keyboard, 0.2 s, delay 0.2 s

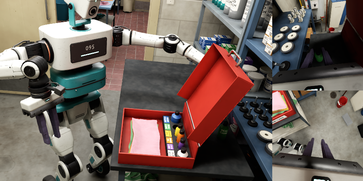R -243 603 655, 14 98 -10, -57 0 -82, 32. L 485 677 917, 7 65 -75, -100 0 -9, 36. Base. Camera 780, 4 51 86, 100 -9 0

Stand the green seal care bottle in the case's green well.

L> x6
